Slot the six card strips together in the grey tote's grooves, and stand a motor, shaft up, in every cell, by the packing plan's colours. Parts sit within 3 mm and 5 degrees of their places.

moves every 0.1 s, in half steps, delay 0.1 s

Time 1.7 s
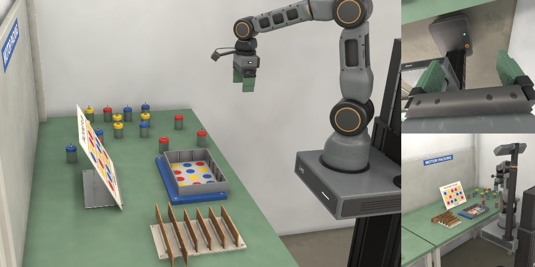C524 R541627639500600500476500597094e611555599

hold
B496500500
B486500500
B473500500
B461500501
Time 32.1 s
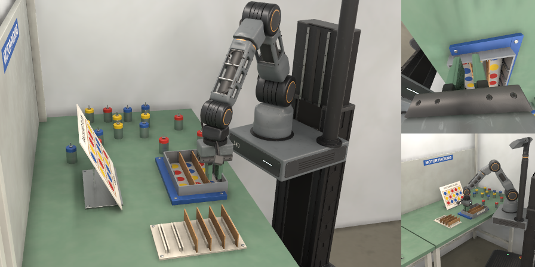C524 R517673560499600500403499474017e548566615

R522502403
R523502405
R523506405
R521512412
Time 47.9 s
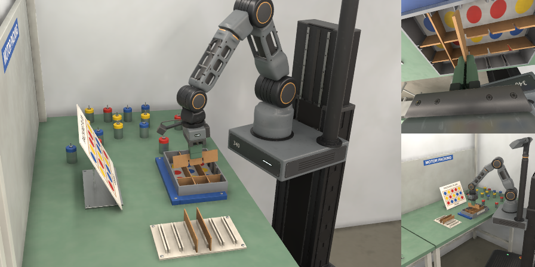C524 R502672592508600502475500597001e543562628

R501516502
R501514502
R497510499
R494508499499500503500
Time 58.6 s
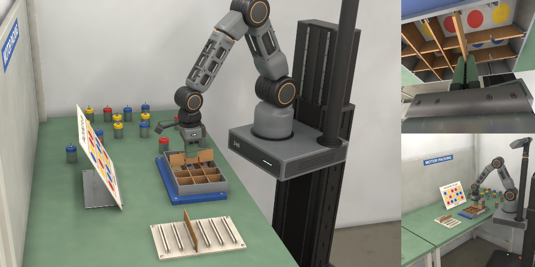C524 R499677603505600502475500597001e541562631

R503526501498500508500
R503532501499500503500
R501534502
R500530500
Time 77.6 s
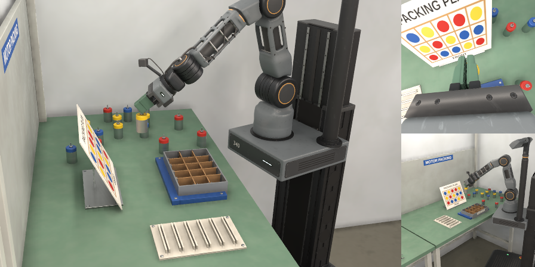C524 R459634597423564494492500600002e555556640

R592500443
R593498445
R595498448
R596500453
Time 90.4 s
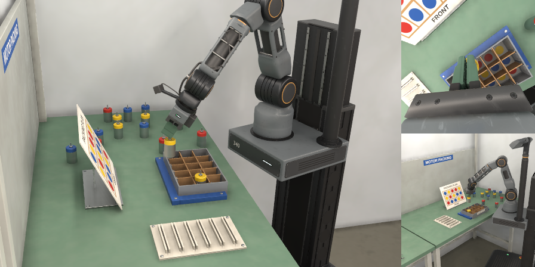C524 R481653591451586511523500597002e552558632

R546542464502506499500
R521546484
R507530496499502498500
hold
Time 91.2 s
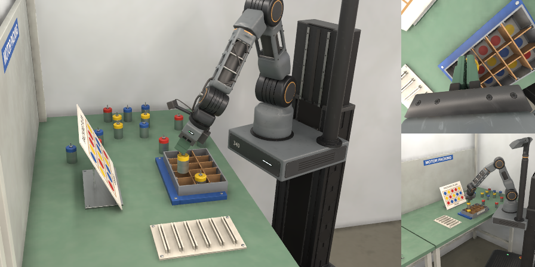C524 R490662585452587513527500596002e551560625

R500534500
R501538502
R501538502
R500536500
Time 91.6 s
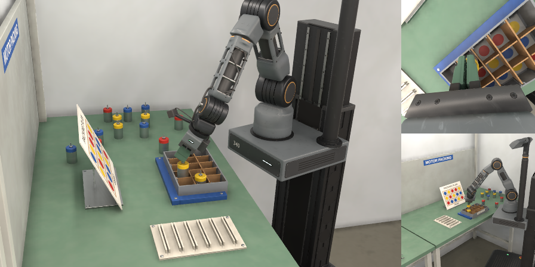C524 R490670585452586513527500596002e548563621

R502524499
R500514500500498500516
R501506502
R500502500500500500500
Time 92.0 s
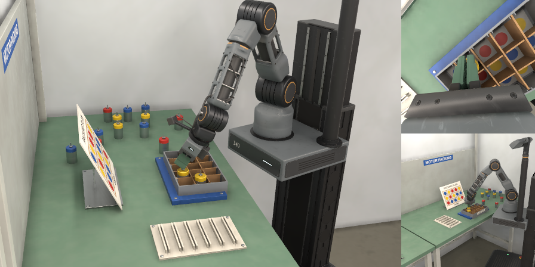C524 R490675585451586513526500597002e545565618

hold
hold
hold
R501498502
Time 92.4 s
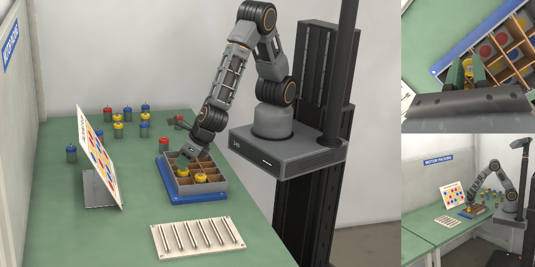C524 R490675585451586513526500596018e545565618

hold
hold
hold
R498476501
R494452509
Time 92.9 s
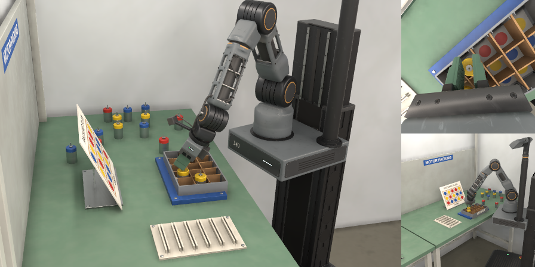C524 R490675585451586513526500596018e545565618

R479452533500496500500
R462466562500494500500
R450482579500494500500
R445492587500494500500
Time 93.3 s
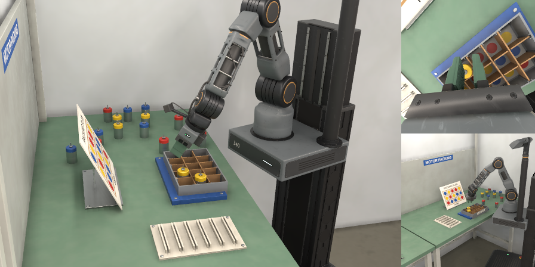C524 R485666592451586512524500597018e548561627

R445498590500494500500
R446500592500494500500
R443500591501494502500
R443500591501494502500
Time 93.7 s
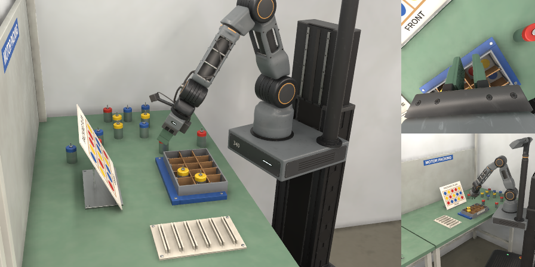C524 R473665611451587509519501598018e545559635

R445500590500494500500
R445500590500494500500
R447500586501494502500
R448498580501494502500
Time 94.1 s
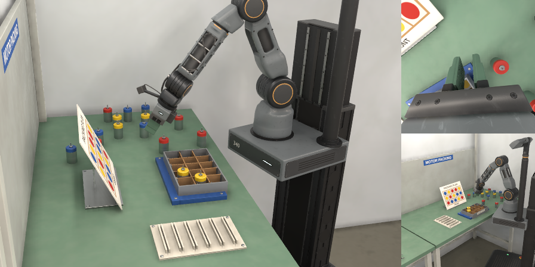C524 R461665631450587507514500599018e540560642

R454498572502494499500
R461498564502496499500
R463498560501496502500
R462500562501494502500
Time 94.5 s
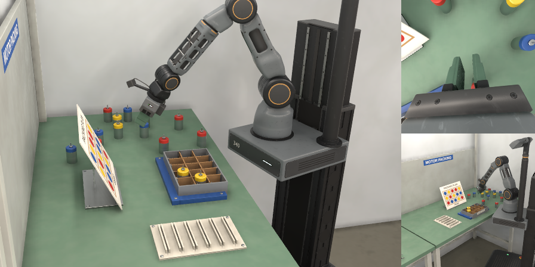C524 R451665647450587505510500599018e534563648

R458500567500494500500
R457500572500494500500
R452500580502494499500
R448500588502494499500
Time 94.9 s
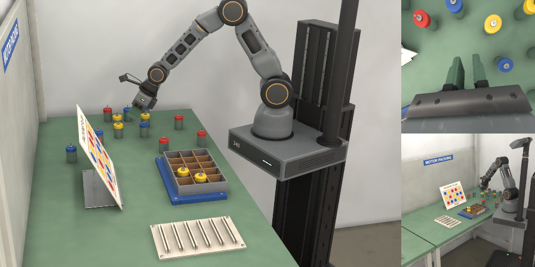C524 R441665662450586503506500600018e528566655

R446502592501494502500
R446500592501492502500
R445500590500492500500
R445500590500494500500
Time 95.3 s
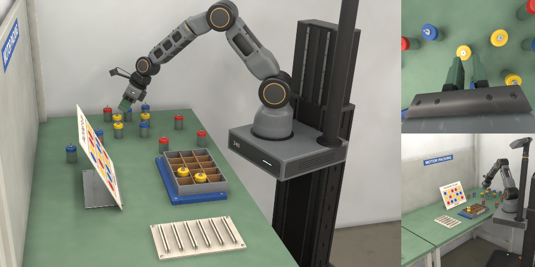C524 R429665682450586501501500600018e520574664

R445502590501494502500
R445502590501494502500
R446500589500494500500
R448502585500494500500
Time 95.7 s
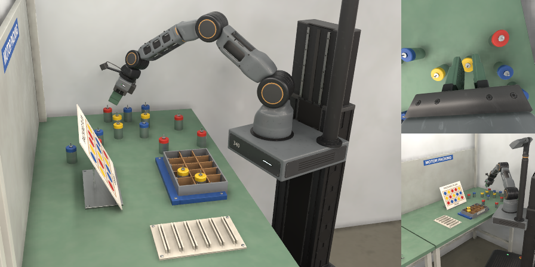C524 R417665702450586498496500600018e512586674

R460510565501496502500
R473516542501496502500
R487508521
R494502506
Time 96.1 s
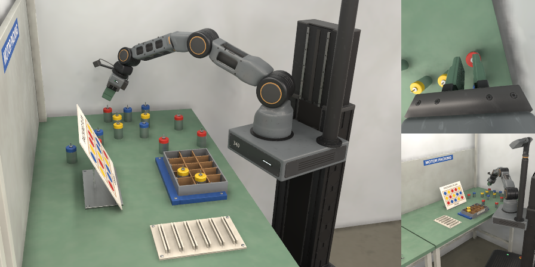C524 R408667716450587496492500600018e505602683

hold
hold
hold
hold
R496516501
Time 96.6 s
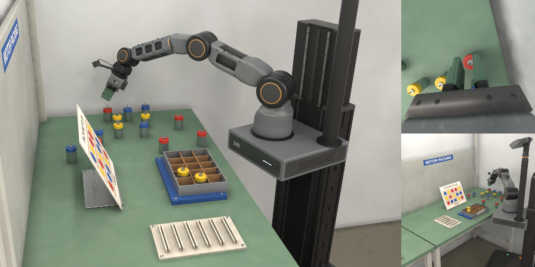C524 R407668717450586496492500600018e505604683

R491530501
R493538500
R497532499
R500520500
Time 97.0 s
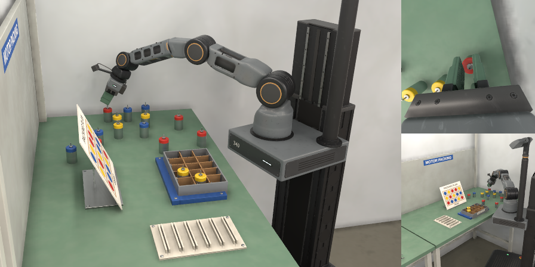C524 R406673717450586496492500600018e504608684

hold
hold
R502498499500502500482
hold
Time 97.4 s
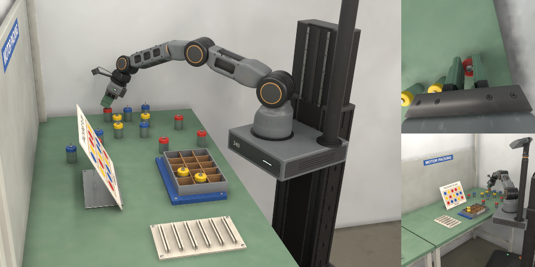C524 R406676717450586496492500600018e503609684

hold
hold
hold
hold
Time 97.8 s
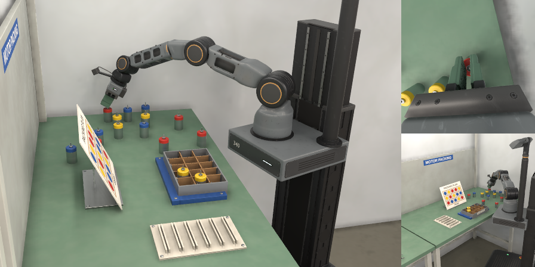C524 R406676717450586496493500600006e503609684

hold
hold
R500472500
R500442500
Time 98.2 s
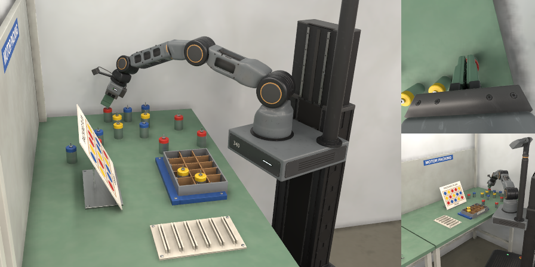C524 R406675717450586496493500600002e503609684

R508416490
R515408476
R531424453
R548448435
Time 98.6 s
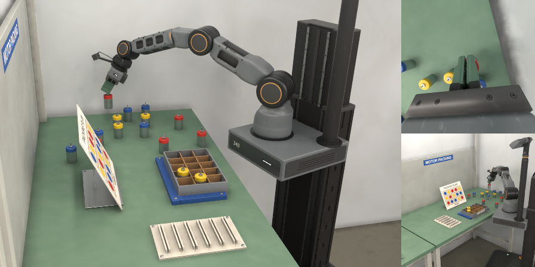C524 R408658714449586497493500600002e507598681

R558472421
R560488417
R560498417
R562498416
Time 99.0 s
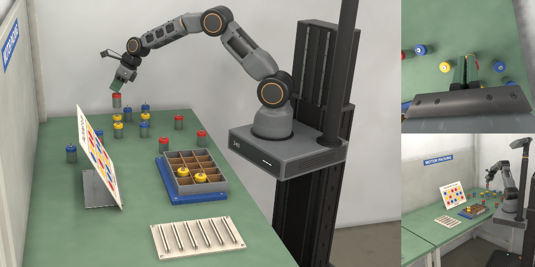C524 R419653698449586497493500600002e517579672

R560498414
R560498414
R560498417
R560498417
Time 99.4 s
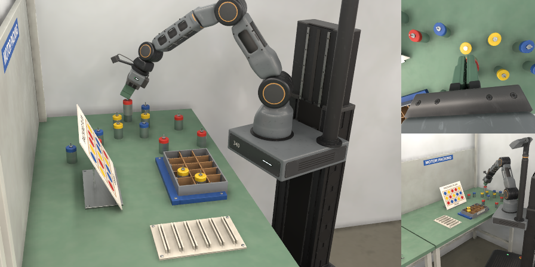C524 R435653677449586497493500600002e528567662

R560498414
R560498414
R559498415
R559498415500498500500
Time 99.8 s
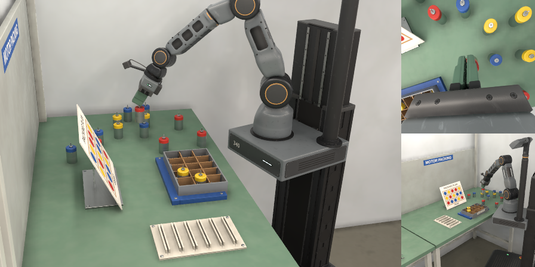C524 R449653659449586497493500600002e539560654

R559498415
R562498416
R560498417
R557498419
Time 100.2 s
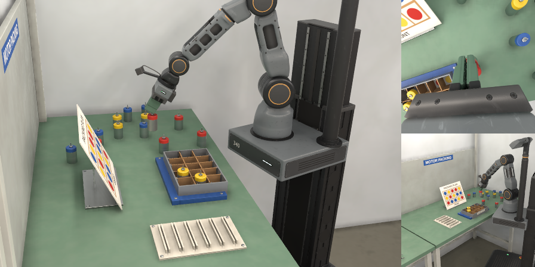C524 R462653640449586497492499600002e550556649

R555498420
R557500419
R558500418
R559500415
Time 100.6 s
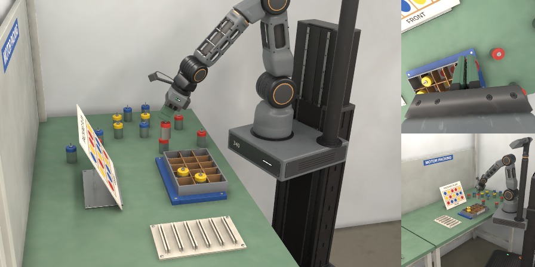C524 R475653623449586497492499600002e559555646

R560500414
R560500414
R560500414
R559504415
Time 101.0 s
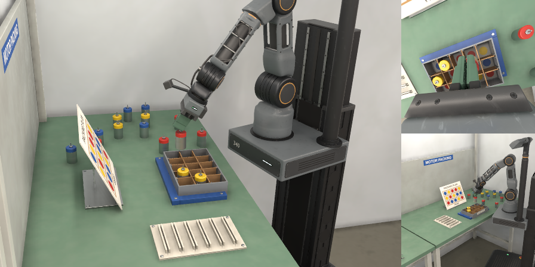C524 R487653606449586497492500600002e563554645

R555516420499500498500
R547528430
R529540454
R513544479
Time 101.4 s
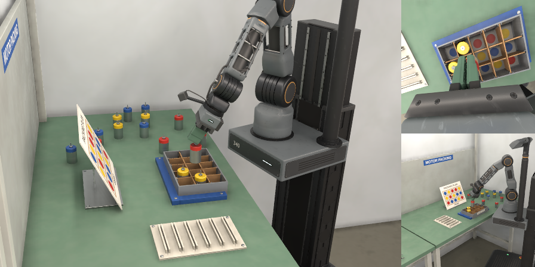C524 R500657588450586496492500600002e562555639

R504528495
R502508499
hold
hold
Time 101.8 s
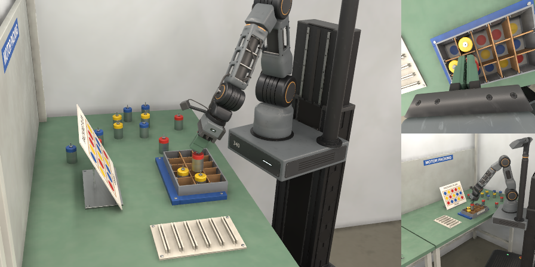C524 R501662587450586496492500600002e559556634

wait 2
R500510500
R500524500
R498532501
R500538500
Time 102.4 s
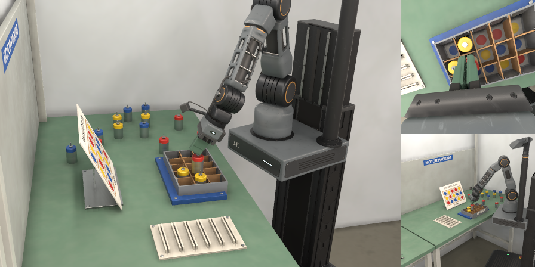C524 R501665587450586496492500600002e557557632

R500540500
R500538500
R501526502
R501514502500500500516
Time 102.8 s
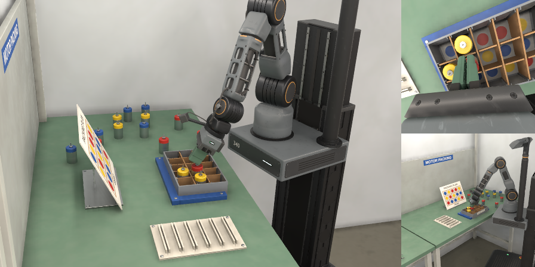C524 R501674586450586496492500600002e553560625

R501506502
hold
hold
hold
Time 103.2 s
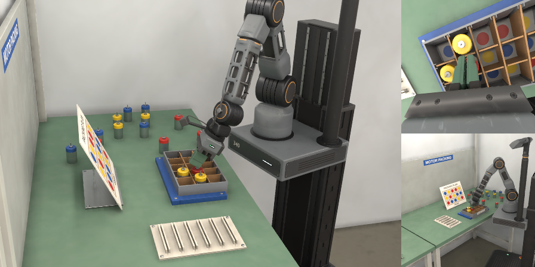C524 R501675587450586496492500600002e551561624

hold
hold
hold
R498476501501500497500
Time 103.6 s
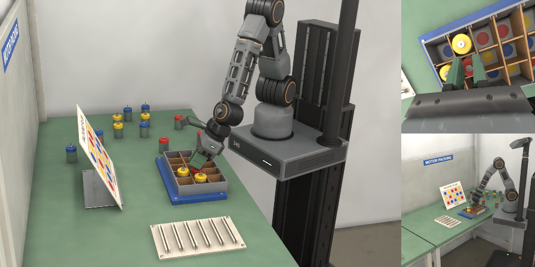C524 R501676587450586496492500600018e551561624

R494454506499498496500
R488456525500496493500
R479468540502496489500
R473482549503496486500
